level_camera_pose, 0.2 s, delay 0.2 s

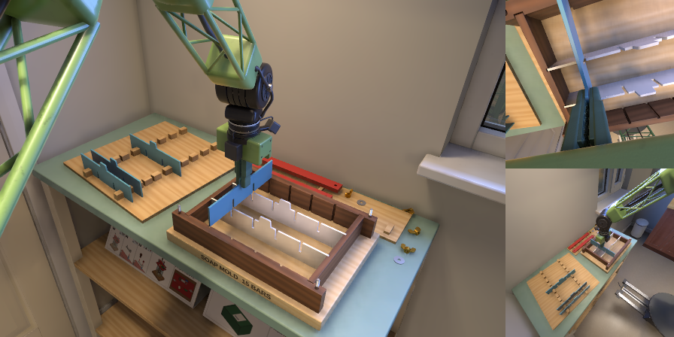R -8 515 709, 0 100 0, 81 0 -59, 3. Base. Camera 632, 1 55 84, 100 -3 0
R498629427500600500581500441003 B500500500

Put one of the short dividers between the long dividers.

R498636427500600500581500441000
